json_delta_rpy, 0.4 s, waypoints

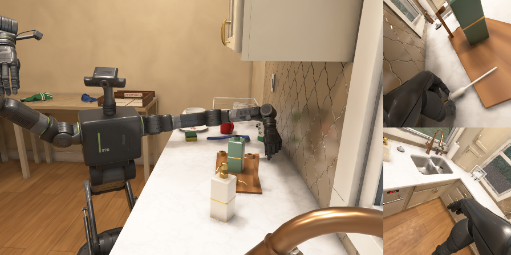R 373 -338 399, 0 0 -100, 100 0 0, 96, tips 15 -12 123, 21 106 124, 4 106 125, -13 107 122, -28 104 102. L 461 669 20, 3 -2 -100, -91 41 -3, 13, tips 15 -27 124, 15 -66 126, 6 -43 74, -10 -40 66, -22 -39 60. Base. Camera 1460 -192 546, -87 40 -29, 41 91 0

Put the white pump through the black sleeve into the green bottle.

{"right": {"position": {"x": -0.1, "y": 0.2, "z": 0.0}, "rotation": {"roll": 0.1, "pitch": 0.0, "yaw": 0.0}}, "left": {"position": {"x": -0.1, "y": 0.1, "z": 0.3}, "grip": 0.04, "thumb": {"thumb_x": 0.0, "thumb_y": -6.0, "thumb_z": 0.0}, "index": {"index_x": 0.5, "index_y": 7.2, "index_z": 0.1}, "middle": {"middle_x": -0.1, "middle_y": -0.1, "middle_z": 0.5}, "ring": {"ring_x": 0.0, "ring_y": 0.0, "ring_z": 0.3}, "little": {"little_x": 0.2, "little_y": 0.0, "little_z": 0.0}}}
